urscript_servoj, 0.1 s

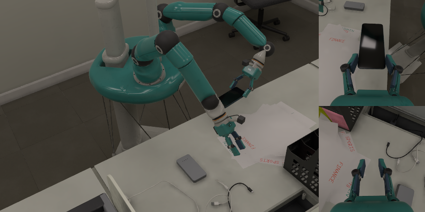R joints 35 34 108 32 -15 123, 533 -515 99, 55 -31 -77, -37 -92 11, 36. L joints -20 78 50 30 76 64, 498 -168 122, -47 -60 -65, -79 62 0, 71. Torso joints 541. Camera 581 -1623 1276, -24 72 -65, 97 25 -8
servoj([0.6114, 0.5911, 1.8857, 0.5561, -0.2679, 2.1479]) # right
rq_move(160) # right
servoj([-0.3508, 1.3578, 0.8754, 0.5173, 1.3208, 1.1118]) # left
rq_move(66) # left
set_torso([0.541])

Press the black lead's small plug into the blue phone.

servoj([0.6353, 0.6707, 1.8146, 0.4902, -0.3681, 2.3213]) # right
servoj([-0.3496, 1.3589, 0.8732, 0.5198, 1.3245, 1.1107]) # left
rq_move(96) # left
